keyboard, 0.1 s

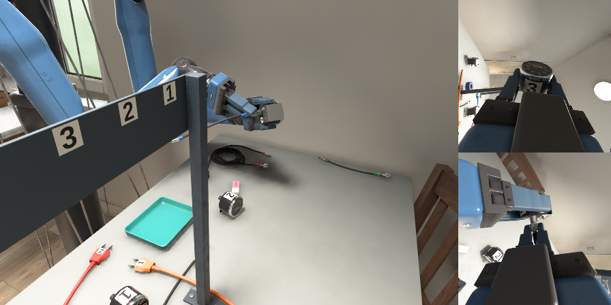R 58 281 732, 80 37 -48, 15 -89 -43, 15. L 109 285 738, 34 -34 -88, -13 -94 31, 56. Base. Camera 558, 1 48 88, 100 -2 0

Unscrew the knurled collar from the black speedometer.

R> z15 L> x10
